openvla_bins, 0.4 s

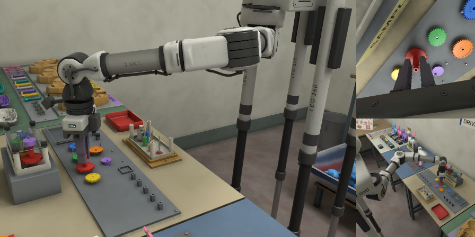R -235 94 859, -2 93 38, 6 -37 93, 16. Base. Camera 457, 3 -93 -38

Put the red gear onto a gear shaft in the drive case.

128 125 127 128 128 128 1 128 128 128
